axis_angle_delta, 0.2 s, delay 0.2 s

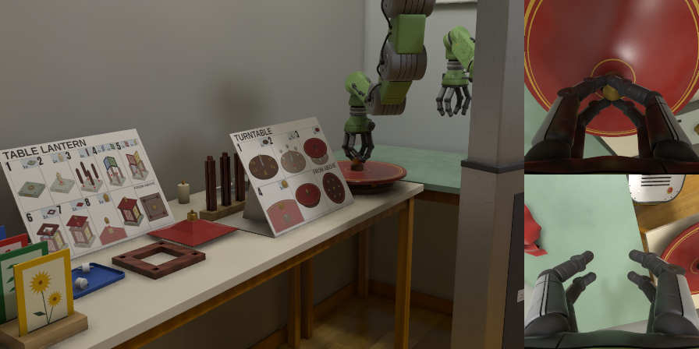R 390 -359 247, 0 0 -100, 0 100 0, 50, tips 18 -33 146, 18 33 146, -18 33 146, -18 -33 146. L 498 -11 102, 0 0 -100, 16 99 0, 0, tips 21 0 141, 18 -12 147, -18 -8 146, -18 9 146. Base. Camera -1042 1330 514, 83 -51 -22, -53 -85 -2

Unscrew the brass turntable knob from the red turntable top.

right position: 0.0 0.1 0.0; rotation: -0.93 0.37 -0.01 0.1; gripper: 5.0; thumb: 0.0 0.0 0.0; index: 0.0 0.0 0.0; middle: 0.0 0.0 0.0; ring: 0.0 0.0 0.0
left position: -0.1 0.3 -0.2; rotation: 0.00 0.00 1.00 55.7; gripper: 0.4; thumb: -0.3 1.1 0.5; index: 0.0 0.2 -0.1; middle: 0.0 -0.1 0.0; ring: 0.0 -0.1 0.0
base: 0.0 0.0 0.0
